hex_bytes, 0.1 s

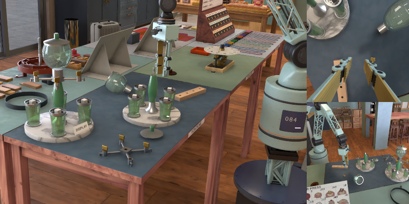R 78 605 2032, -1 100 -5, -55 4 83, 43. Camera 738, 2 36 93, 100 -5 0

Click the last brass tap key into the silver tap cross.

8088EA8A07EB7E5816C19
